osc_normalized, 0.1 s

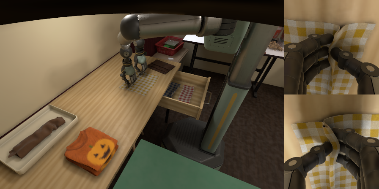R 524 28 806, -5 -1 -100, -100 0 5, 0, tips 0 -7 142, 23 7 145, 0 11 146, -23 7 145. L 528 199 806, -5 0 -100, 100 -1 -5, 0, tips 0 7 143, 23 -6 145, 0 -10 146, -23 -6 145. Base. Camera 79 967 1446, 32 -70 -64, -91 -42 1

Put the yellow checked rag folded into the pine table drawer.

[-0.008, 0.003, 0.048, 0.000, -0.011, 0.000, 1.00, 0.000, 0.000, 0.000, 0.000, 0.000, 0.000, 0.000, 0.000, 0.000, 0.000, 0.000, 0.000, -0.008, 0.001, 0.049, -0.001, -0.015, -0.002, 1.00, 0.000, 0.000, 0.000, 0.000, 0.000, 0.000, 0.000, 0.012, 0.004, 0.000, 0.000, 0.000, 0.000, 0.000, 0.000]
